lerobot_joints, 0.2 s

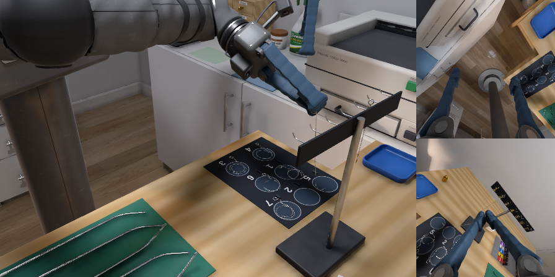R joints 94 -10 -101 90 74 -126 95, 603 147 203, 92 -13 -38, 24 -59 77, 0. L joints 89 78 -73 106 143 -133 104, 444 465 189, 0 0 -100, 44 -90 0, 124. Camera 786 -373 477, -51 67 -54, 80 60 -1
{"right_j1.pos": 94.1, "right_j2.pos": -9.8, "right_j3.pos": -101.1, "right_j4.pos": 90.1, "right_j5.pos": 74.1, "right_j6.pos": -125.7, "right_j7.pos": 95.1, "right_grip.pos": 0, "left_j1.pos": 88.6, "left_j2.pos": 77.6, "left_j3.pos": -73.1, "left_j4.pos": 106.0, "left_j5.pos": 142.8, "left_j6.pos": -132.8, "left_j7.pos": 103.5, "left_grip.pos": 100}

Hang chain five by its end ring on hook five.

{"right_j1.pos": 97.4, "right_j2.pos": -5.5, "right_j3.pos": -104.4, "right_j4.pos": 97.7, "right_j5.pos": 72.7, "right_j6.pos": -128.9, "right_j7.pos": 90.6, "right_grip.pos": 0, "left_j1.pos": 88.6, "left_j2.pos": 77.5, "left_j3.pos": -73.1, "left_j4.pos": 105.9, "left_j5.pos": 142.8, "left_j6.pos": -132.8, "left_j7.pos": 103.6, "left_grip.pos": 100}
